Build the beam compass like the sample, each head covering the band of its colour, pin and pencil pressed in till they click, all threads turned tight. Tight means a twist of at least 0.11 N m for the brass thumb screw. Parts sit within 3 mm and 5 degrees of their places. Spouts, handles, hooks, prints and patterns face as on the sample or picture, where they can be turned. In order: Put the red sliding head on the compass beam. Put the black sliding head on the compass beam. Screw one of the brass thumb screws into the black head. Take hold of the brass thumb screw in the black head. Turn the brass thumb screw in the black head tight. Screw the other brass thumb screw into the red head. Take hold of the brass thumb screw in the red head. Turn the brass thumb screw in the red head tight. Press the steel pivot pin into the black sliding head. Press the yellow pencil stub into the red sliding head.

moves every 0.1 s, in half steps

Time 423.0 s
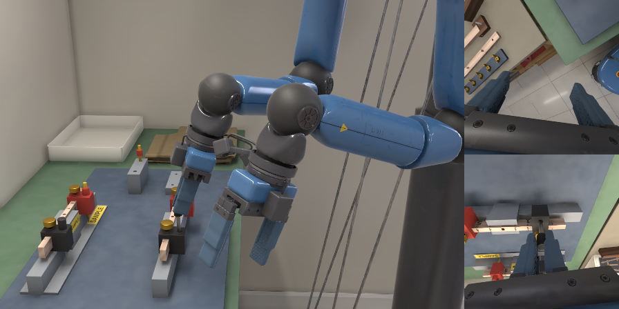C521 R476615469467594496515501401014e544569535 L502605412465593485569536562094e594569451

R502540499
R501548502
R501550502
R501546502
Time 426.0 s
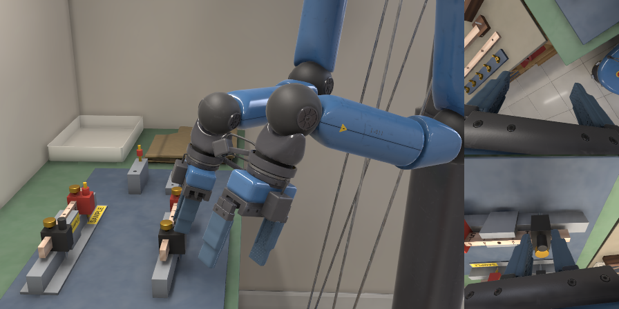C521 R477623469468595496515501401030e544569535 L502605412465593485569536562094e594570451

R502488499
R500476500501500497500
R497474499502500487500
R497478499502500476500
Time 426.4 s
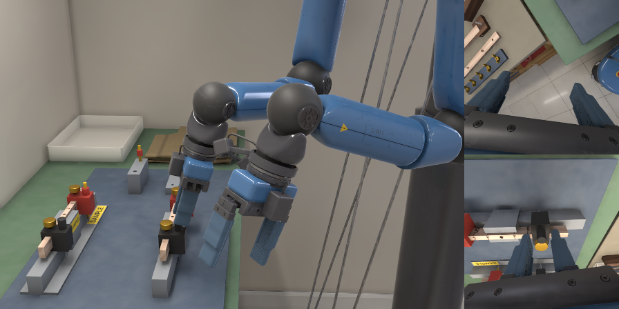C521 R477619469475597497515500401030e542568534 L502605412465593485569536562094e594570451

R496488499504500475500
R497498499504500480500
hold
R501500502
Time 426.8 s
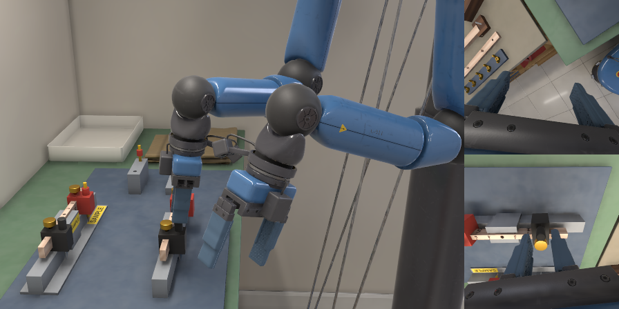C521 R476618469486599499515501401030e537567530 L502605411465593485569536562094e594570451

hold
R501498502500500500470
R500500500
hold
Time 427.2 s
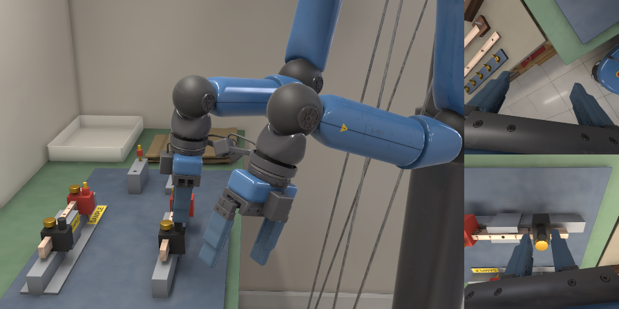C521 R476618469486599499515501401030e537567530 L502605412465593485569536562094e594570451

hold
hold
hold
hold
hold
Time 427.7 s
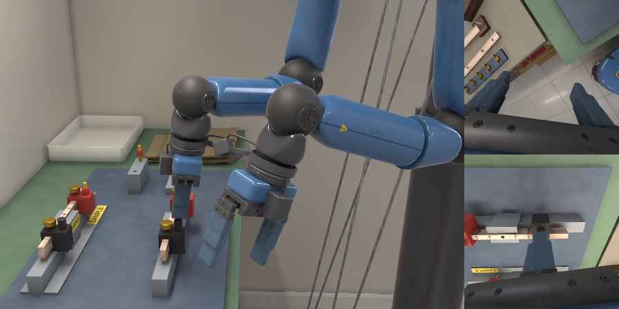C521 R476618469486599499515501401000e537566530 L502605412465593485569536562094e594570451

hold
hold
R500504500
R500510500
R500514500
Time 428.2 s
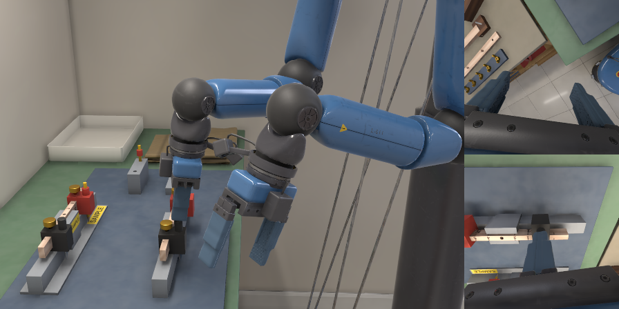C521 R476619469486599499515501401000e537567530 L502605412465593485569536562094e594570451

R503516501
R501520502
R499526503
R498530501
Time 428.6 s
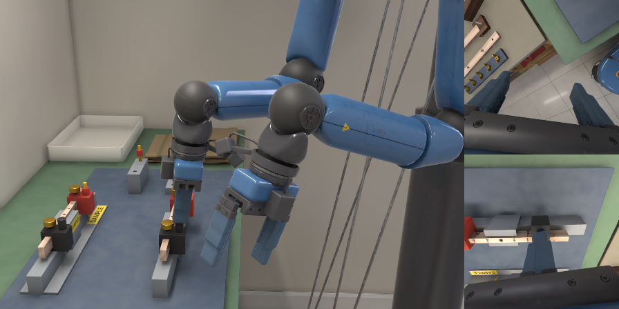C521 R476620469486599498515501401000e537566530 L503605412465592485569536562094e594569451

R498532501
hold
hold
hold
R497516503
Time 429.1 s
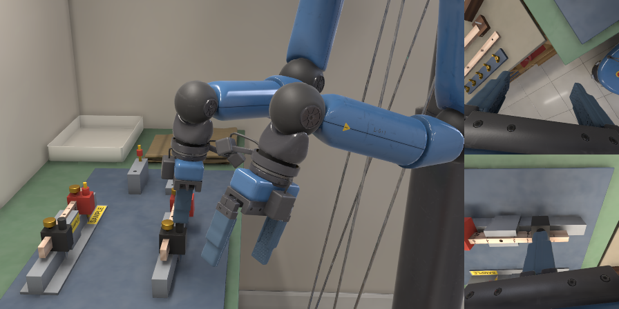C521 R477620469485599498515501401000e537566530 L503605412465592485569536562094e594569451

R496500506499500498534
R489480523500502500500
R482466546501504502500
R478472573499506504500
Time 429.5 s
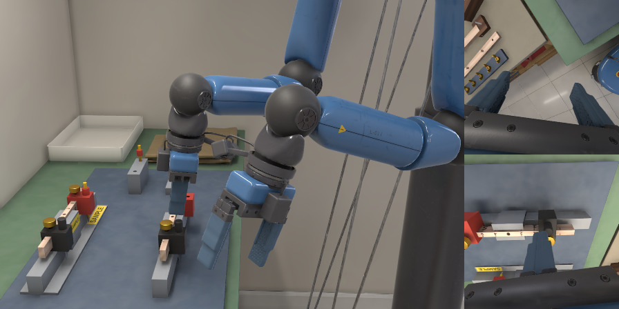C521 R474616474486599499513501401000e538567532 L501606411465593485569536563094e593570451

R475488593499508504500
R469498601502510506500
R466500600502510506500
R464500599502510506500
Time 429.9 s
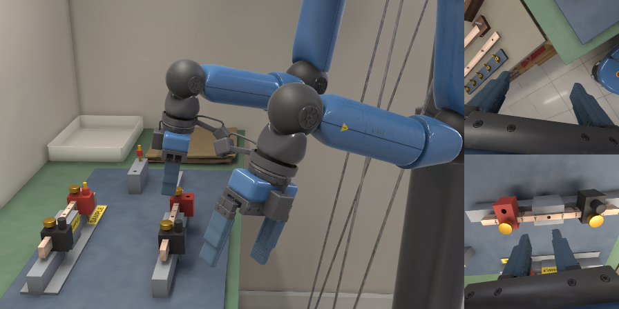C521 R467615495482598500506501400034e542569541 L502605412465592485569536562094e594570451

R464502599502510506500
R466500600501510504500
R466498600502510506500
R469500601502510506500
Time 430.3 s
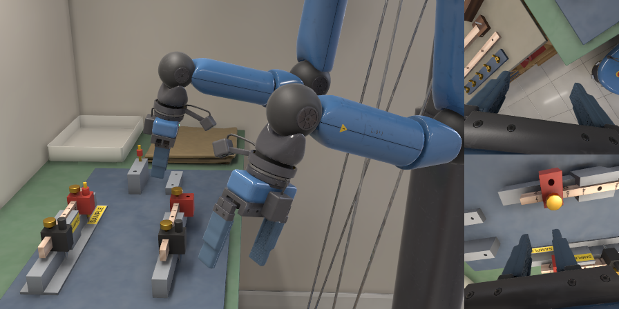C521 R459615517479598502499502400034e545570546 L502605412465593485569536562094e594570451

R469500601502508506500
R465500601500508506500
R464502599500510506500
R466502598502510506500
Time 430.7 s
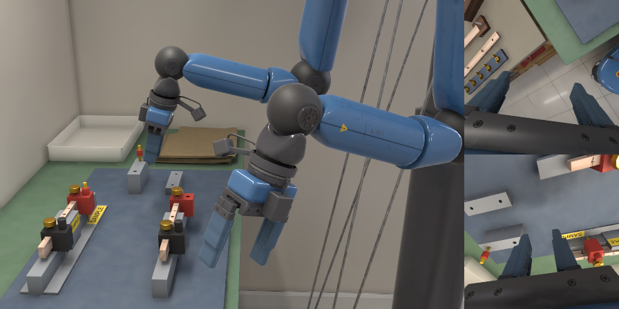C521 R452615539475597503492501400034e545570549 L502605412465593485569536562094e594570451

R466502600502510506500
R466504600500510506500
R468506598499510504500
R470506591501508504500
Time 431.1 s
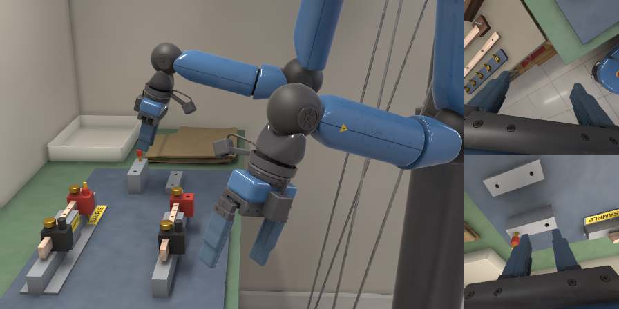C521 R444616561472596504485500401034e540569552 L502605412465593485569536562094e594570451

R472506579502508506500
R479504558501506504500
R488502534501504502500
R494498515
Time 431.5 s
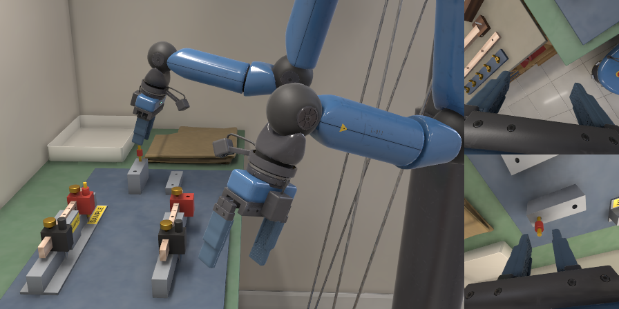C521 R439617574469595506480500402034e535568554 L502605412465593485569536562094e594570451

hold
hold
hold
hold
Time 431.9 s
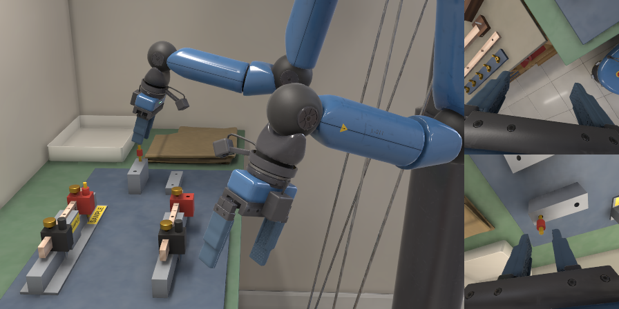C521 R439617575469595506480500402034e535568555 L502605412465593485569536562094e594570451

R500512500
R500524500
R502530499
R502532499
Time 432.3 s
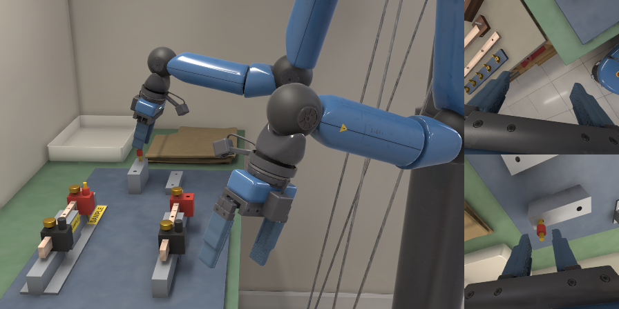C521 R439621575469595506480500402034e536568554 L502605412465593485569536562094e594570451

R499528498
R499522498
R500512500
hold
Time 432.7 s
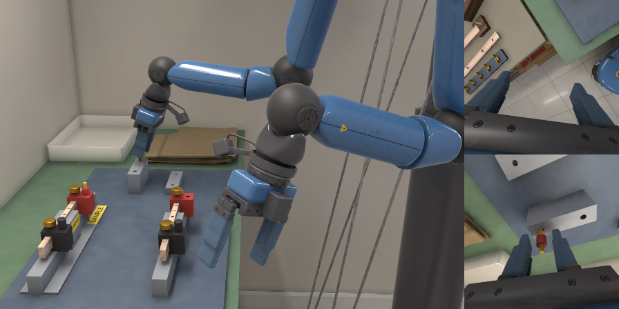C521 R439626574469595506480500402034e536569554 L502605412465593485569536562094e594570451

hold
R502498499500500500466
hold
hold
hold
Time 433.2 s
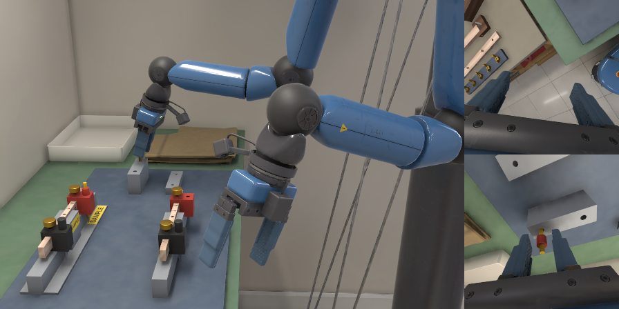C521 R440626574469595506480500402027e536569554 L502605412465593485569536562094e594570451

hold
hold
hold
hold
R500484500
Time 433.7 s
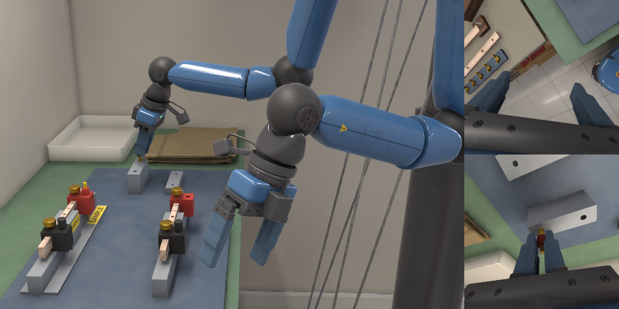C521 R440626574469595506480500402014e536569554 L502605412465593485569536562094e594570451

R500466500
R500448500
R500434500
R505428490500498500500
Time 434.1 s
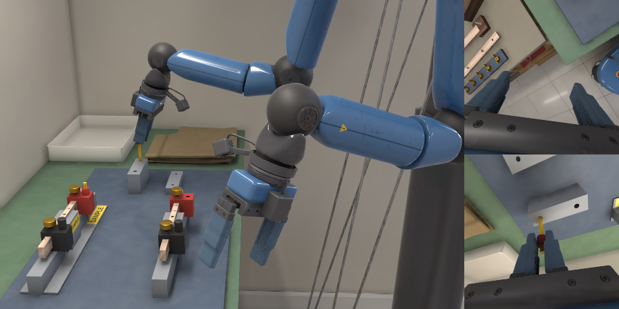C521 R439616574469595506480500402014e535568554 L502605412465593485569536562094e594570451

R513432477500496500500
R528440451500492500500
R539448428499490498500
R546458417499488498500
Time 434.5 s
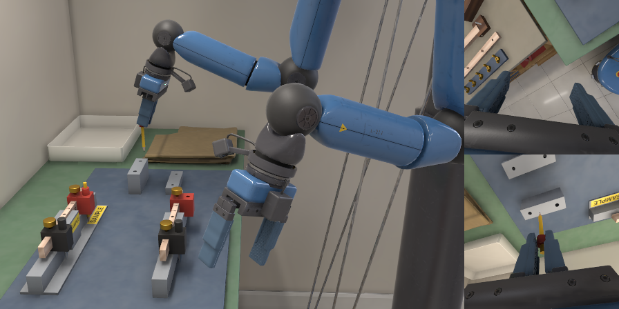C521 R445602564469595505485500401014e539569552 L502605412465593485569536562094e594570451

R549466414499488498500
R550476411500486500500
R550484411498486501500
R549492409497486499500
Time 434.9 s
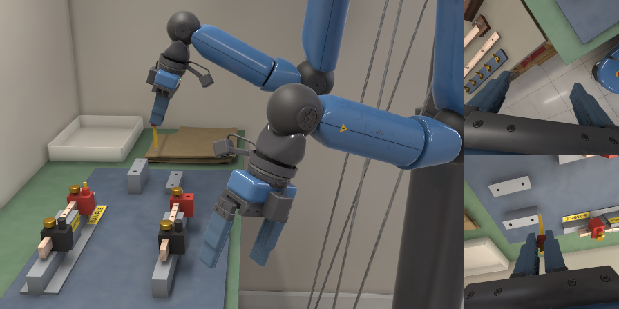C521 R456596545468595502495500400014e549570550 L502605412465593485569536562094e594570451

R551498407499486498500
R551504407500486500500
R551506407498486501500
R551506407498486501500
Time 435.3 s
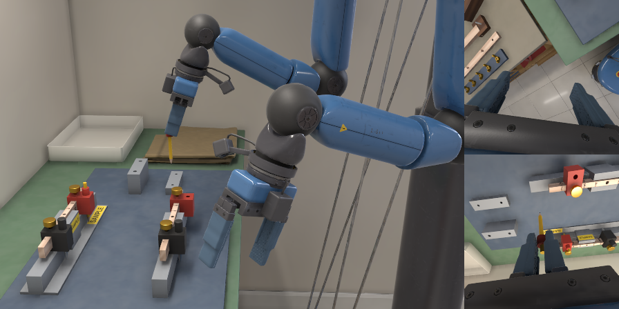C521 R468596525469595499505501400014e556571551 L502605412465593485569536562094e594570451

R549510409500486500500
R542522424499488498500
R531536441497490499500
R516538467
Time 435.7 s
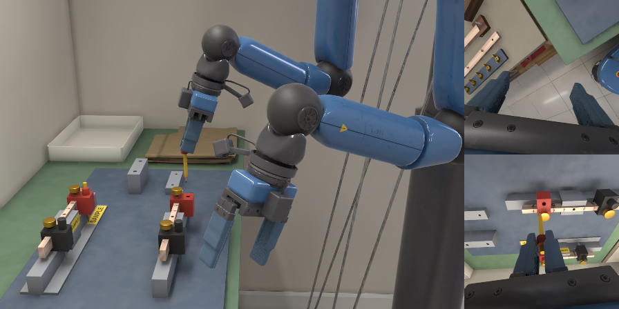C521 R477601509469595496514500401014e559571552 L502605412465593485569536562094e594570451

R507528489
R502516499
hold
hold
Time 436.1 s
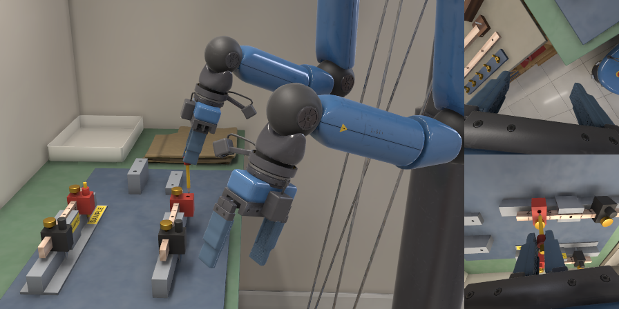C521 R478605507469595495515500401014e560571553 L502605412465593485569536562094e594570451

hold
R500510500
R498520501501500502500
R498526501
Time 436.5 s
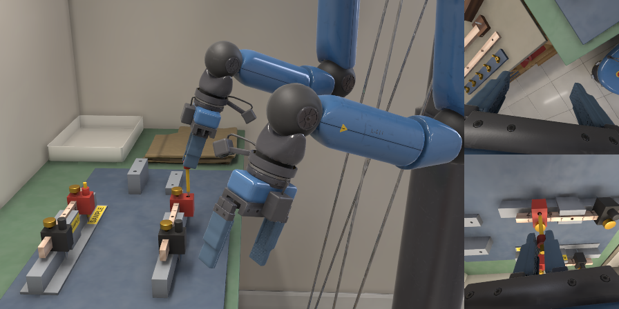C521 R478608507468595496515500401014e560571554 L502605412465593485569536562094e594570451

R500530500
R502540499
R502548499
R501548502
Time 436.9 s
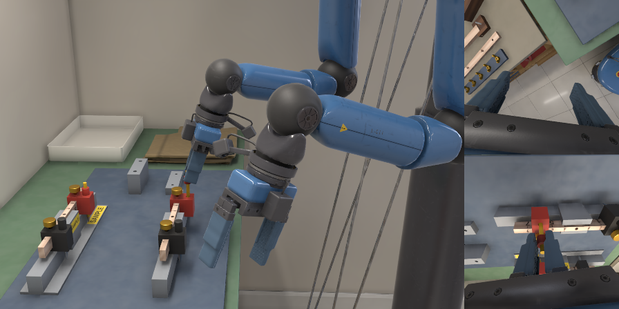C521 R478617507468595496515500401014e562570555 L502605412465593485569536562094e594570451

R501546502
R502536499
R502526499
R500520500
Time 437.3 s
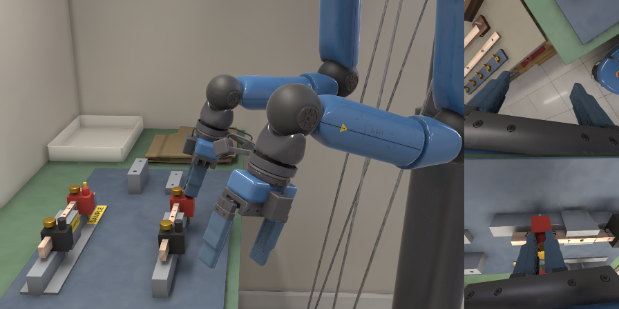C521 R478624507468595495515500401014e562570555 L502605412465593485569536562094e594570451

R501518502
hold
hold
R498516501
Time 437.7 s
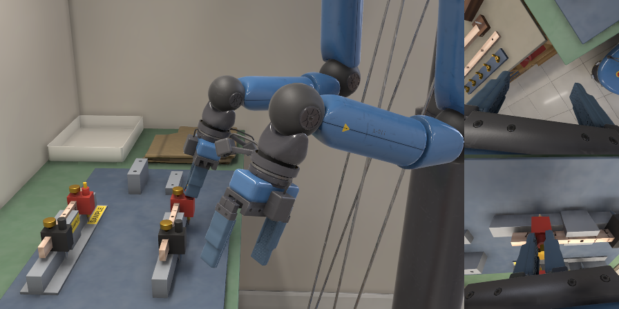C521 R478624507467594495515500401014e563570556 L502605412465592485569536562094e594569451

hold
hold
R498510501
R498506501
R498500501
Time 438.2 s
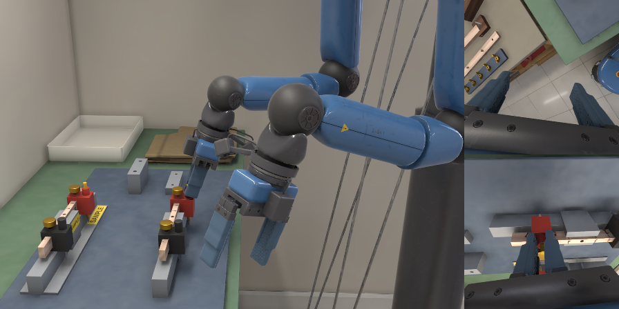C521 R478624507467594495515500401014e563570555 L502605412465592485569536562094e594570451

R500498500501500497516
R500496500
hold
hold
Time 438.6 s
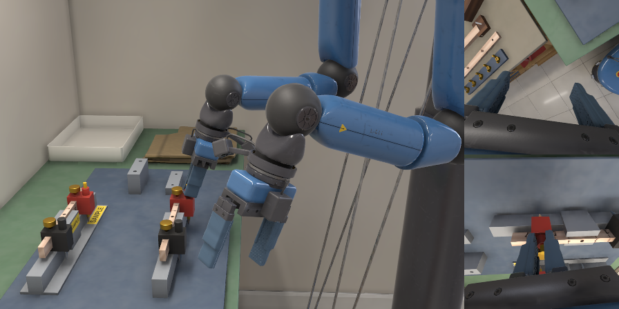C521 R478624507469595496515501401014e562570555 L502605412465593485569536562094e594570451

hold
hold
hold
hold
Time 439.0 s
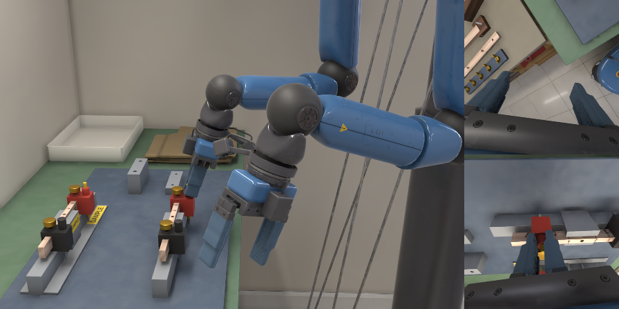C521 R478624507469595496515501401020e562570555 L502605412465593485569536562094e594570451

hold
hold
hold
hold
R500484500
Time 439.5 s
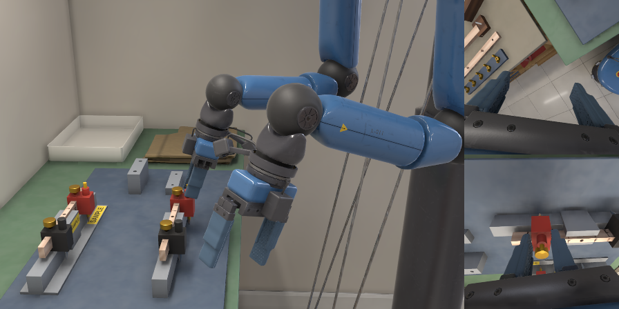C521 R478624507468595496515501401030e562570555 L502605412465593485569536562094e594570451

R503466501500500500540
R513446506497502499500
R525436512492504496500
R543438521487506492500
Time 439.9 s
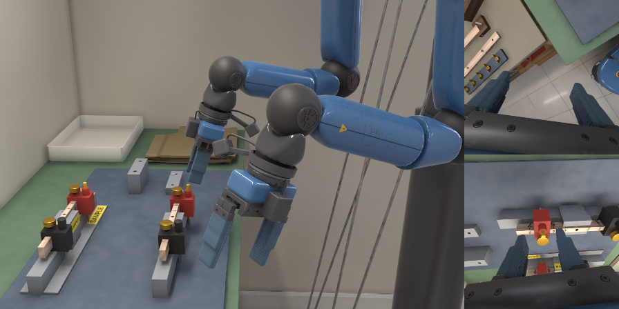C521 R481613509469595494513498401051e564570556 L502605412465593485569536562094e594570451

R555450526485508488500
R545468521489506491500
R528480514494504494500
R513492506497502497500
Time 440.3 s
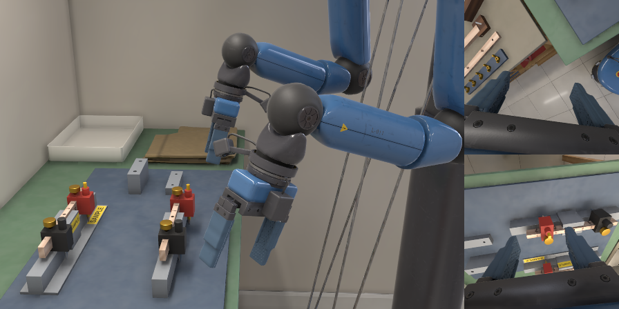C521 R490605513475596487509488401070e571569560 L502605412465593485569536562094e594570451

R503498501
hold
hold
hold
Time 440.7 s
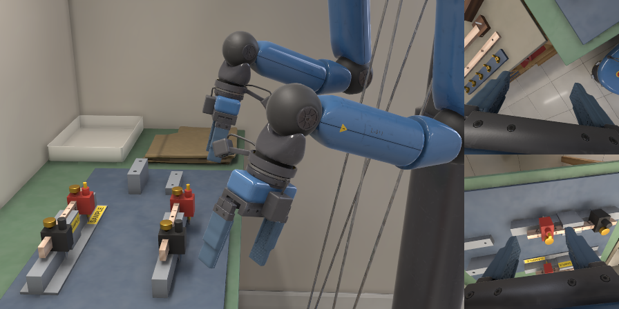C521 R490604514476596486508488401070e572569560 L502605412465593485569536562094e594570451

hold
hold
hold
hold
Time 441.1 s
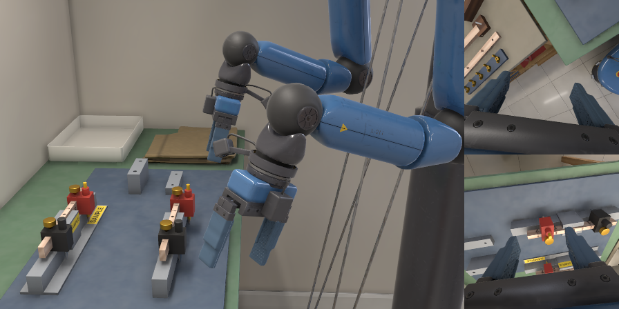C521 R490604514476596486508488401070e572569560 L502605412465593485569536562094e594570451

hold
hold
hold
hold
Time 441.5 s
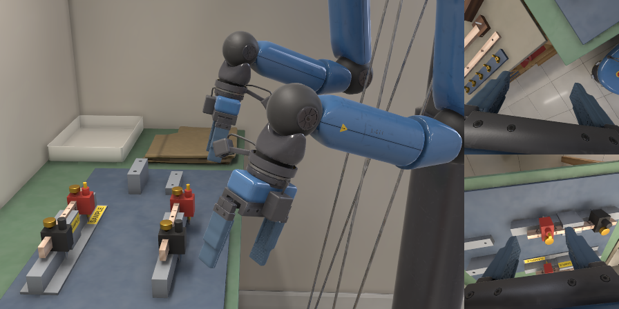C521 R490604514476596486508488401070e572569560 L502605412465593485569536562094e594570451

done
